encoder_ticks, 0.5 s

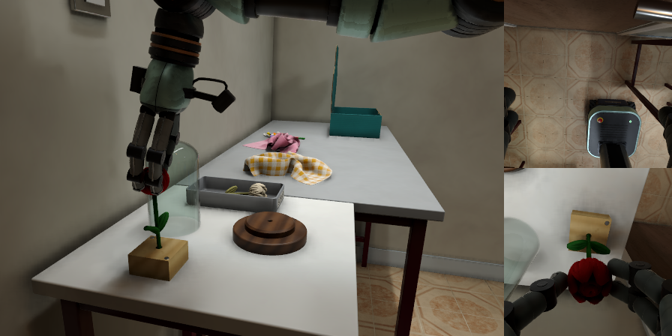R joints 30 -7 66 -5 -84 -97, 623 -171 935, 20 4 -98, -17 99 0, 35, tips 0 -26 145, 12 26 146, -12 26 147. L joints 51 0 51 0 -102 90, 657 238 1043, 0 0 -100, 0 -100 0, 126, tips 0 75 145, 12 -74 147, -12 -74 147. Torso joints 874. Camera 394 243 1073, 22 -94 -27, -97 -23 2
2389,1969,2798,1997,1092,944,35,0,-26,145,12,26,146,-12,26,147,2628,2048,2627,2047,890,3072,126,0,75,145,12,-74,147,-12,-74,147,874

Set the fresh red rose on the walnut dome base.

2354,1986,2963,2012,962,927,19,0,-21,144,12,21,146,-12,21,146,2627,2048,2629,2047,889,3073,126,0,75,145,12,-74,147,-12,-74,147,874
